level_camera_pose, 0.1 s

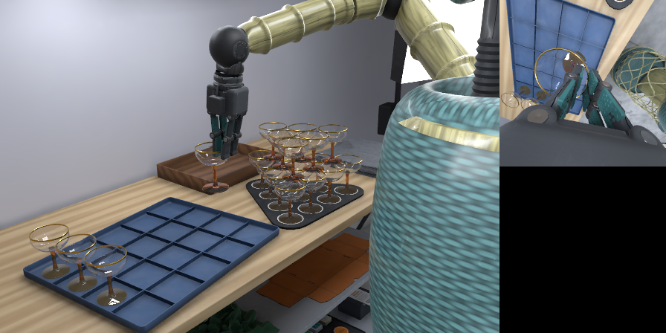R -67 354 1117, -9 99 6, 81 11 -57, 12. Camera 631, -1 34 94, 100 3 0
R483589529491599506581511443012

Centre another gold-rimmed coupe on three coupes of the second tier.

R490585541490599507581512443000
